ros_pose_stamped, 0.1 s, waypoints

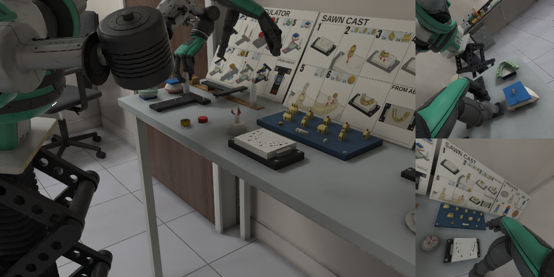R 551 8 240, 0 0 -100, 100 0 0, 96, tips 15 -12 123, 21 106 124, 4 106 125, -13 107 122, -28 104 102. L 416 469 68, -1 -1 -100, 79 61 -2, 17, tips 16 -29 125, 24 -61 125, 6 -62 125, -10 -42 56, -22 -42 51. Base. Camera 400 -904 428, 5 92 -39, 100 -8 -5
right_pose: {position: {x: 0.5508, y: 0.0077, z: 0.2399}, orientation: {x: -0.707, y: -0.707, z: 0.000, w: 0.000}}
right_gripper: {position: 0.0960}
right_thumb: {thumb_x: 0.0150, thumb_y: -0.0120, thumb_z: 0.1231}
right_index: {index_x: 0.0211, index_y: 0.1056, index_z: 0.1242}
right_middle: {middle_x: 0.0040, middle_y: 0.1063, middle_z: 0.1253}
right_ring: {ring_x: -0.0125, ring_y: 0.1067, ring_z: 0.1216}
right_little: {little_x: -0.0281, little_y: 0.1044, little_z: 0.1022}
left_pose: {position: {x: 0.4156, y: 0.4692, z: 0.0682}, orientation: {x: -0.441, y: -0.897, z: 0.008, w: 0.002}}
left_gripper: {position: 0.0168}
left_thumb: {thumb_x: 0.0156, thumb_y: -0.0295, thumb_z: 0.1250}
left_index: {index_x: 0.0240, index_y: -0.0609, index_z: 0.1248}
left_middle: {middle_x: 0.0056, middle_y: -0.0616, middle_z: 0.1255}
left_ring: {ring_x: -0.0104, ring_y: -0.0424, ring_z: 0.0558}
left_little: {little_x: -0.0220, little_y: -0.0420, little_z: 0.0507}
base: {forward: 0.0000, left: 0.0000, turn_left: 0.000}

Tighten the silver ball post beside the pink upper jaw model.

right_pose: {position: {x: 0.5504, y: 0.0072, z: 0.2402}, orientation: {x: -0.707, y: -0.707, z: 0.000, w: 0.000}}
right_thumb: {thumb_x: 0.0149, thumb_y: -0.0120, thumb_z: 0.1231}
left_pose: {position: {x: 0.4162, y: 0.4683, z: 0.0688}, orientation: {x: -0.291, y: -0.957, z: 0.009, w: 0.001}}
left_gripper: {position: 0.0197}
left_thumb: {thumb_x: 0.0156, thumb_y: -0.0285, thumb_z: 0.1240}
left_index: {index_x: 0.0240, index_y: -0.0639, index_z: 0.1248}
left_middle: {middle_x: 0.0056, middle_y: -0.0646, middle_z: 0.1255}
left_ring: {ring_x: -0.0106, ring_y: -0.0427, ring_z: 0.0557}
left_little: {little_x: -0.0209, little_y: -0.0402, little_z: 0.0520}
base: {forward: 0.0001, left: 0.0003, turn_left: 0.000}
